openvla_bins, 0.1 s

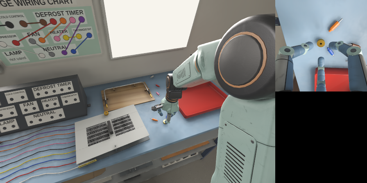R 160 141 679, 0 72 70, 14 -69 71, 42, tips 0 -29 147, 25 15 147, -25 14 146. Base. Camera 633, 0 -72 -69

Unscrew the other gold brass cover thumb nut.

112 123 124 128 150 148 77 128 128 128 128 128 128 128 128 128 128 128 128
